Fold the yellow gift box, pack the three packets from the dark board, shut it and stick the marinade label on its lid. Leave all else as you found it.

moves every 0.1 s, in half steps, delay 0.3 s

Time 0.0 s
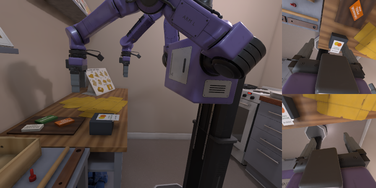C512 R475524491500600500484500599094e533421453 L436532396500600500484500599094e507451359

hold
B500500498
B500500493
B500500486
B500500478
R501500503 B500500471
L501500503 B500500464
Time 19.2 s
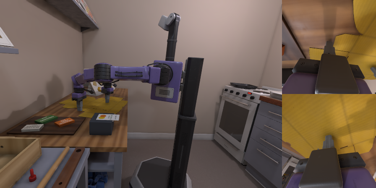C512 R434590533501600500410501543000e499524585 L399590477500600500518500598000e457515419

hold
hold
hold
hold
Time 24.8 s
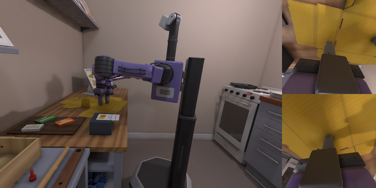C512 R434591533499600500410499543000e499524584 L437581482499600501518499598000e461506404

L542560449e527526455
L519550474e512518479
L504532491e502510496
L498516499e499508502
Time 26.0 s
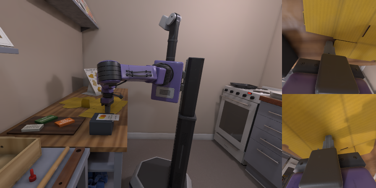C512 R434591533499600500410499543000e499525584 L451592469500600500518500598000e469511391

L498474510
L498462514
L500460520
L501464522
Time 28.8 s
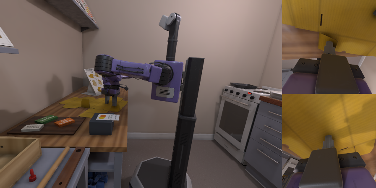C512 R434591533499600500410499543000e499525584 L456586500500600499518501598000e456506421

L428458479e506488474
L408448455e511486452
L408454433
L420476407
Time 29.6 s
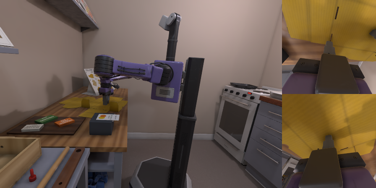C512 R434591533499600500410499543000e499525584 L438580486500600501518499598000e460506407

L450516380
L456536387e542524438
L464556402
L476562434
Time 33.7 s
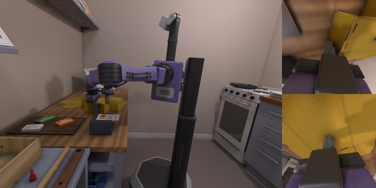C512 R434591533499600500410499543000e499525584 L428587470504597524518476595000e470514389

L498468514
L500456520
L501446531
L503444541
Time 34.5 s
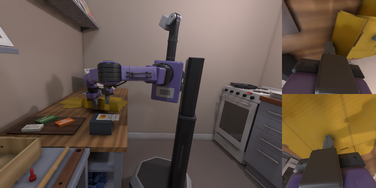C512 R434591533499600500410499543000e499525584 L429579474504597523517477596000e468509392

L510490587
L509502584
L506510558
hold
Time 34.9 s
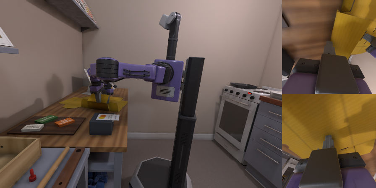C512 R434591533499600500410499543000e499524584 L432571486504597524517476596000e463507400

L497510507
hold
hold
L479468484488500501500
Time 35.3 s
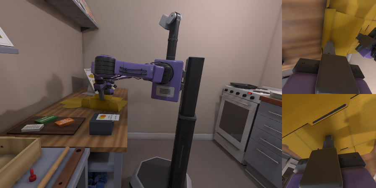C512 R434591533499600500410499543000e499524584 L433571495504597524517476595000e461506405

L463428470476502504500
L463394480466508506500e495428544
R502522501 L479392503464520507500e491430566
R502492501 L490426526471538506500e488454572
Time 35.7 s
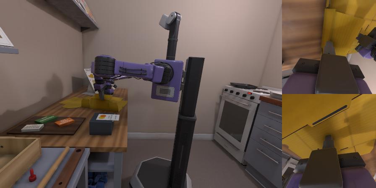C512 R434591533499600500410499543000e499524584 L432569494504598521518478596000e461502406

R500458504499504497500 L496466538481558507500e486484562
R492436521500518500500 L499500539491570505500e486510549
R486432540500534500500 L506514538496574503500e486522540
R481460555500548500500 L507522536499574502500e487532533
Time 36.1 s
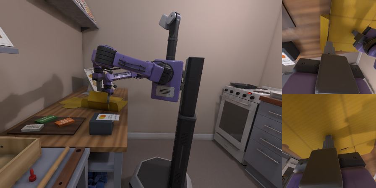C512 R434590533500600500410500543000e499524585 L428553494501600503532497595000e459494417

R477482564500556500500 L504524539500574500500
R474498570500558500500 L501528540500574500500
R474500570500558500500e508494515 L502532538500574500500
R475500568500558500500e503500508 L505540537500574500500
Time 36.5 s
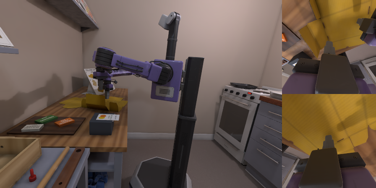C512 R432580540500600500420500561000e500518588 L429555501500600500570500572000e457499423

R476500566500558500500 L504552535500572500500
R475500568500558500500 L503578530500562500500e494562526
R475502568500558500500 L502608523502546501500e498576519
R473500567500558500500 L502628514502526501500e501576512
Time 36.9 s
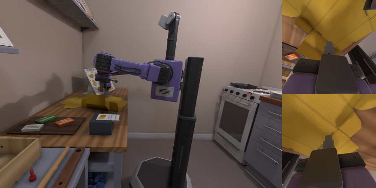C512 R427580552500600500447500585000e501517590 L429561508500600500594500534000e456505429

R474500565500558500500 L502632505e504572511
R476502566500558500500 L500606500e505556509
R476508566502556501500 L501574498
R480532557502548501500 L500546500
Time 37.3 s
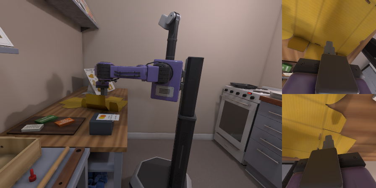C512 R422580564500600500479501598000e501516590 L430579512501600500600499509000e455517433

R484552543502536501500 L500534500
R491548524500522500500 L501526498
hold
hold
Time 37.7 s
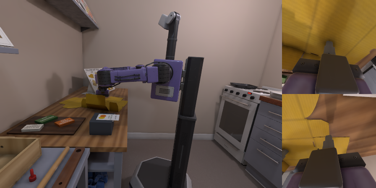C512 R419583574500600500511500599000e500517587 L430591512500600500600500508000e456522434

hold
hold
hold
hold
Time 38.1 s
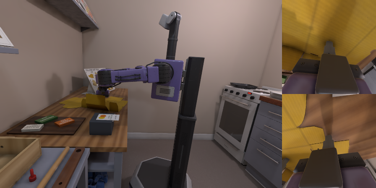C512 R418588576500600500518500598000e500519586 L430591512499600500600501508000e456522434

R495504502
R493506501
R493506501
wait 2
R496506500
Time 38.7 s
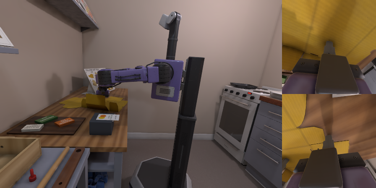C512 R418588577500600500518500598000e499519586 L430591512499600500600501508000e456522434

R496518500
R495530497
R494528493
R494516489
R493508486
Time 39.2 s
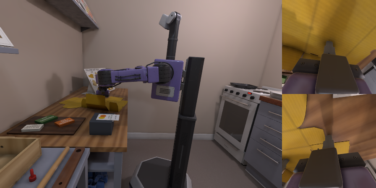C512 R417589576500600500518500598000e499520585 L430591512499600500600501508000e456522434

R495502487
R495490487e499500502
R493476486
R493464481
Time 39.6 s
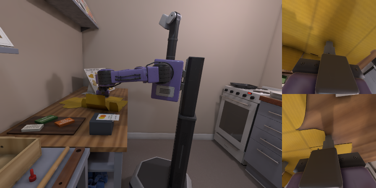C512 R417591575500600500518500598000e498520583 L430591512499600500600501508000e456522434

R491462476
R491464472
R492474474
R495496496
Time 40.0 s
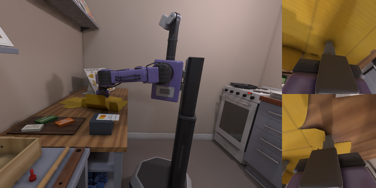C512 R417587575500600501518499598000e498518584 L430591512499600500600501508000e456522433

R500526518
R501550522
R499558515
R496544503
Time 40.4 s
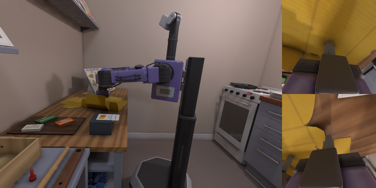C512 R417583573500600501518499598000e498517585 L430591512499600500600501508000e456522434

R494522493 L501526498
R495488487e500500500
R492464479
R491448467
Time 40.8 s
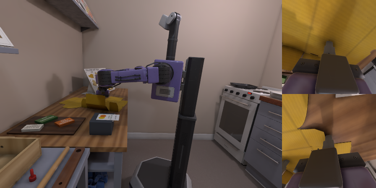C512 R417591575500600500518500598000e498520584 L430591512499600500600501508000e456522433

R489444453
R485448433
R483458419
R480480407
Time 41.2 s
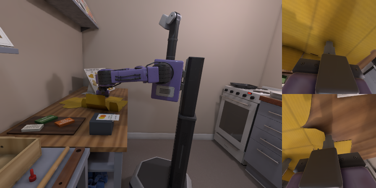C512 R417584573500600500518500598000e498517584 L430591512499600500600501508000e456522434

R479498404e475500440
R479522408e479516433
R482544416e478528428
R485562433
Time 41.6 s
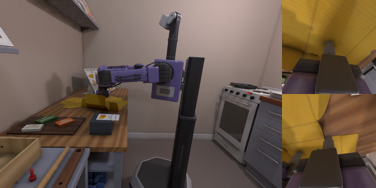C512 R414577559500600500518500598000e494514576 L430591512499600500600501508000e456522434

R487570452
R490556473
R493534490
R495516497
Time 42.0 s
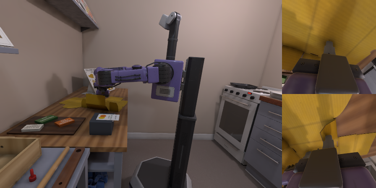C512 R412584545500600500518500598000e492519564 L430591512499600500600501508000e456522434

R499506502
R521492508
R544474514 L501526498499500497500
R569458523e535464629
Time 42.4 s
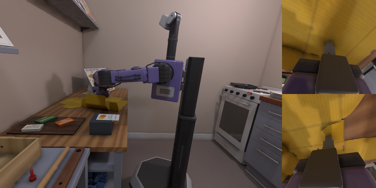C512 R411589543500600500518500598000e491521561 L430591512499600500600501508000e456522434

R589454533e547460630
R603462539e561466628 Le501508503
R612480548e569472621
R616496554e578482612
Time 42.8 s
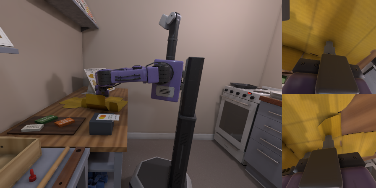C512 R419584545499600500518500598000e496515581 L430591512499600500600501508000e456522434

R616506559e582492598
R614510558
R614510558
R612518557
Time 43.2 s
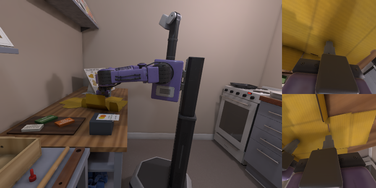C512 R439580553499600500518500598000e510511601 L430591512499600500600501508000e456522434

R603540555e589514559 Le502512501
R584560548e576524545
R551560533e548528525
R524546515
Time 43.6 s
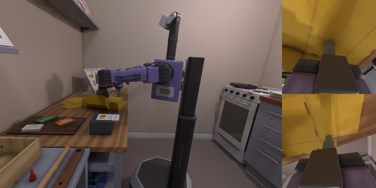C512 R459582562499600500518500598000e526511614 L430591512499600500600501508000e456522434

R505526504
hold
hold
R495504496
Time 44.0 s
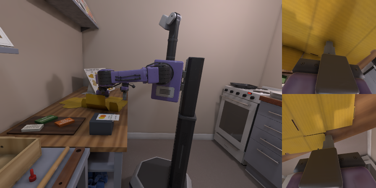C512 R468591567499600500518500598000e532515617 L430591512499600500600501508000e456522434

R494504489
R494504484
R493502486
R493490488
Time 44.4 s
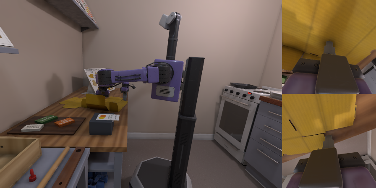C512 R468591567500600500518500598000e531515617 L430591512499600500600501508000e456522434

R492476485
R491464481
R490460478
R490462475
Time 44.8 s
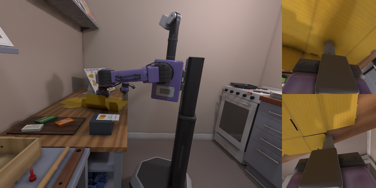C512 R468590566500600501518499598000e530514616 L430591512499600500600501508000e456522434

R490470478
R493496497
R498524519e520518509 Le502510501
R497548525
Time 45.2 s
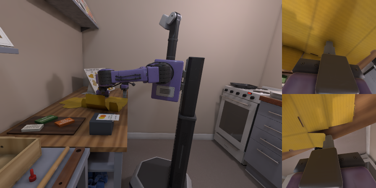C512 R468583564500600501518499598000e529510616 L430591512499600500600501508000e456522434

R497556516
R496544503
R497522492 L501526498
R494492489
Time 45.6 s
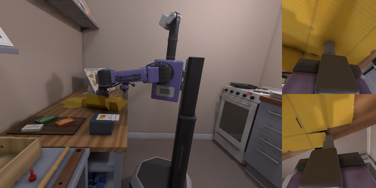C512 R468588566500600500518500598000e531513617 L430591512499600500600501508000e456522434

R494470484
R492454474
R490446464e486480493
R488448450e474484485
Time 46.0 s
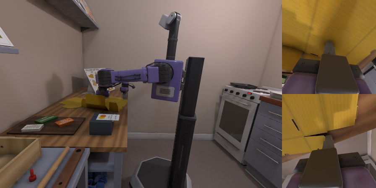C512 R467589565500600500518500598000e530513616 L430591512499600500600501508000e456522434

R487454439
R485468429
R483482423
R482498421
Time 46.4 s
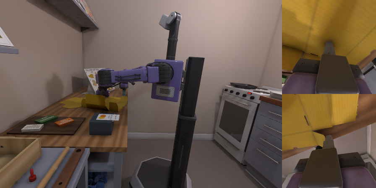C512 R466579558500600500518500598000e526510614 L430591512499600500600501508000e456522434

R480512420e443500456
R483532423e446514455
R484550431e451528457
R487560448e462530464
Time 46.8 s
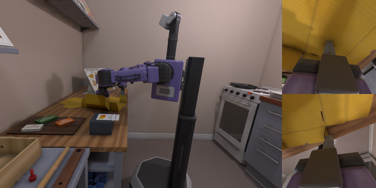C512 R464577545500600500518500598000e517507607 L430591512499600500600501508000e456522434

R490560464e475534473 Le503510499
R492546483
R490524498
R467488520
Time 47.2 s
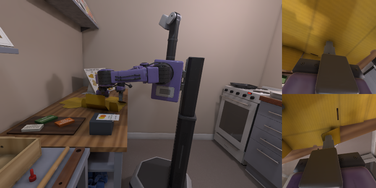C512 R462586534500600500518500598000e509512601 L430591512499600500600501508000e456522434

R439460546
R425448575e511484514
R433454597
R454476618
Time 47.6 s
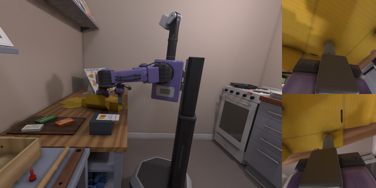C512 R458586536500600500518500598000e509512600 L430591512499600500600501508000e456522434

R468494629e544502543
R479506634e549508543
R483510636e547514537
R486510635e544510534
